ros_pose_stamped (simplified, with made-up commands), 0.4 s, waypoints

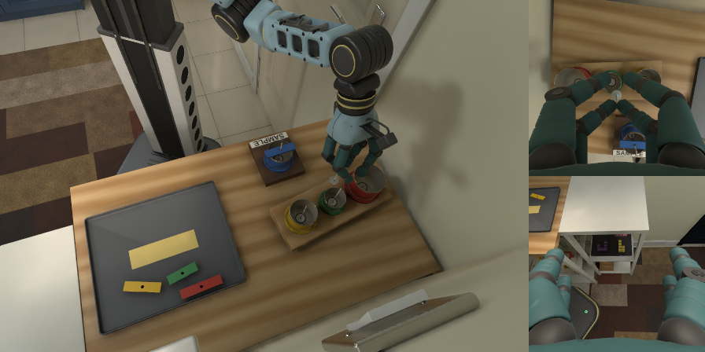R 391 -289 248, 60 48 -65, 59 -80 -5, 112, tips 19 -66 131, 19 66 131, -19 66 131, -19 -66 131. L 222 625 213, 30 25 -92, 66 -75 1, 12, tips 19 14 131, 19 -14 131, -19 -8 130, -19 8 131. Base. Camera 546 514 734, -45 -7 -89, -27 96 6
right_pose: {position: {x: 0.3912, y: -0.2886, z: 0.2484}, orientation: {x: -0.865, y: -0.273, z: -0.393, w: 0.151}}
right_gripper: {position: 0.1117}
right_thumb: {thumb_x: 0.0186, thumb_y: -0.0659, thumb_z: 0.1312}
right_index: {index_x: 0.0186, index_y: 0.0657, index_z: 0.1312}
right_middle: {middle_x: -0.0186, middle_y: 0.0657, middle_z: 0.1312}
right_ring: {ring_x: -0.0186, ring_y: -0.0657, ring_z: 0.1312}
left_pose: {position: {x: 0.2218, y: 0.6255, z: 0.2130}, orientation: {x: -0.917, y: -0.347, z: -0.188, w: 0.068}}
left_gripper: {position: 0.0121}
left_thumb: {thumb_x: 0.0188, thumb_y: 0.0143, thumb_z: 0.1312}
left_index: {index_x: 0.0186, index_y: -0.0140, index_z: 0.1307}
left_middle: {middle_x: -0.0186, middle_y: -0.0077, middle_z: 0.1303}
left_ring: {ring_x: -0.0186, ring_y: 0.0078, ring_z: 0.1306}
base: {forward: 0.0000, left: 0.0000, turn_left: 0.000}

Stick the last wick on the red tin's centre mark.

right_pose: {position: {x: 0.3915, y: -0.2890, z: 0.2480}, orientation: {x: -0.865, y: -0.273, z: -0.393, w: 0.151}}
left_pose: {position: {x: 0.1668, y: 0.7079, z: 0.1954}, orientation: {x: -0.889, y: -0.411, z: -0.181, w: 0.087}}
left_thumb: {thumb_x: 0.0188, thumb_y: 0.0136, thumb_z: 0.1303}
left_index: {index_x: 0.0186, index_y: -0.0144, index_z: 0.1312}
left_middle: {middle_x: -0.0186, middle_y: -0.0040, middle_z: 0.1290}
left_ring: {ring_x: -0.0186, ring_y: 0.0042, ring_z: 0.1293}
base: {forward: 0.0004, left: -0.0002, turn_left: -0.001}
